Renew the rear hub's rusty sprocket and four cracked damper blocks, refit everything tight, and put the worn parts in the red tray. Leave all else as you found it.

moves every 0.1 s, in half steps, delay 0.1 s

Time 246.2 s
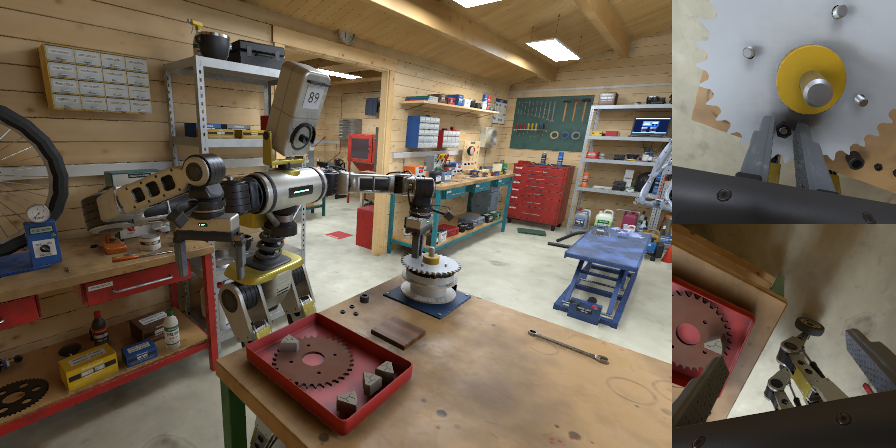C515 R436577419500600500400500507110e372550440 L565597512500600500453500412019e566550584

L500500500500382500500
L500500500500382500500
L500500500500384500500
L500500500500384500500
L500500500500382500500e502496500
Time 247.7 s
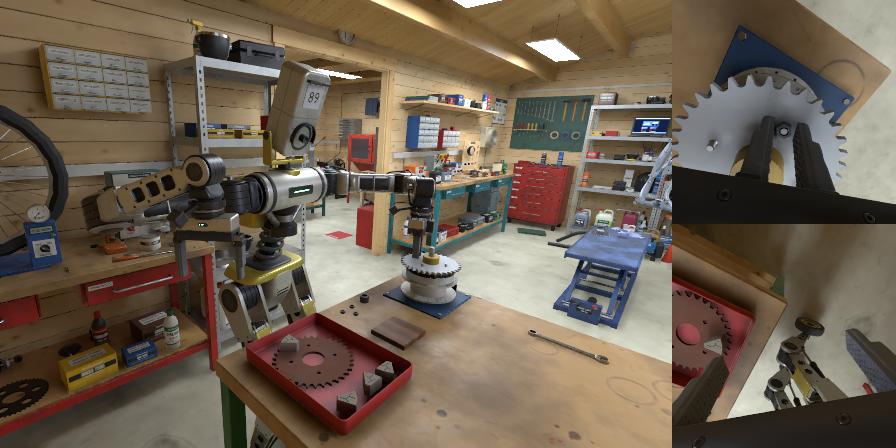C515 R436577419500600500400500507110e372550440 L565597512500600500535500594019e566549584

L500500500500382500500
L500500500500382500500
L500500500500390500500
L500500500500432500500
L500500500500476500500
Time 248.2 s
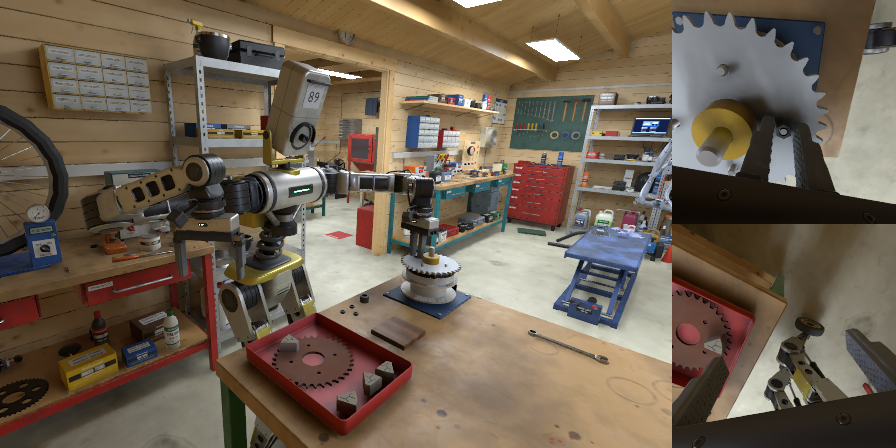C515 R436577419500600500400500507110e372549441 L565597512500600500434500575019e566549584

L500500500500496500500
hold
L500500500500500500481
hold
hold
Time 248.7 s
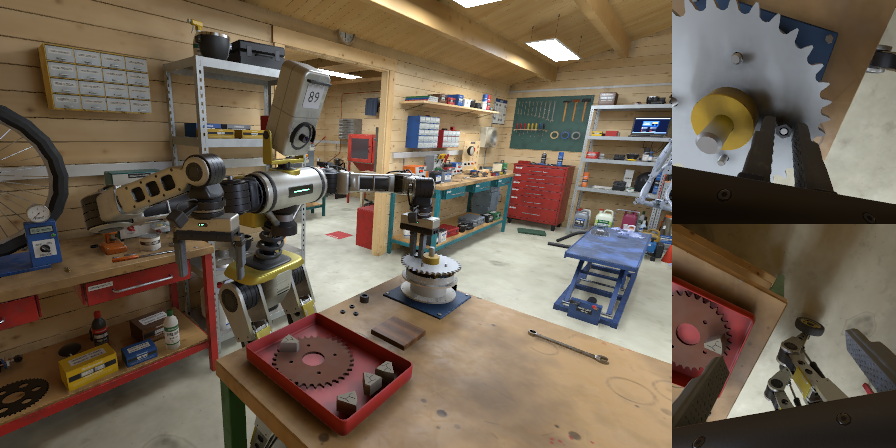C515 R436577419500600500400500507110e372549441 L565597512500600500426500567012e566549584

hold
L500500500500508500500
L500500500500548500500
L500500500500592500500
Re500500498 L500500500500614500500e500494500
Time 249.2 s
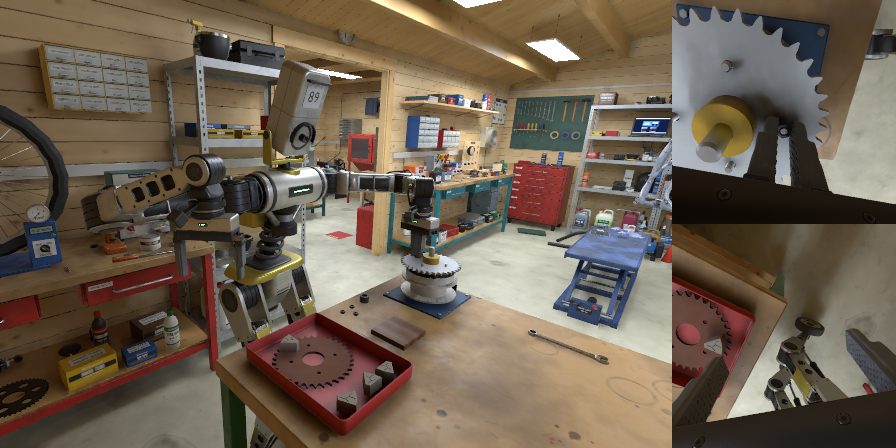C515 R436577419500600500400500507110e372549441 L565597512500600500445500583012e566549584

L500500500500618500500
L500500500500618500500
L500500500500618500500
L500500500500618500500
L500500500500616500500
